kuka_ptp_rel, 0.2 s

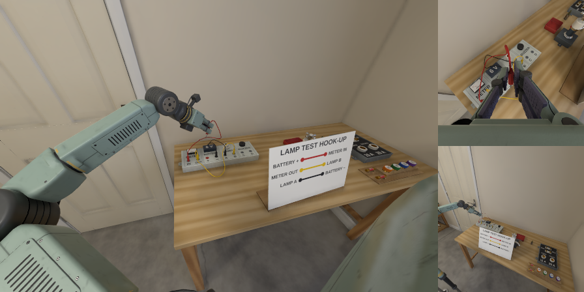R joints -37 101 70 106 77 58 -8, 720 -306 251, 26 -70 -67, -92 -39 5, 11. Torso joints 608. Base. Head -33 36. Camera 229 -48 554, 68 -44 -59, -54 -84 0

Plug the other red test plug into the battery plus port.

PTP_REL {A1 -3.94, A2 -6.83, A3 2.11, A4 3.93, A5 7.98, A6 -10.42, A7 0.57}
GRIP(0.0)
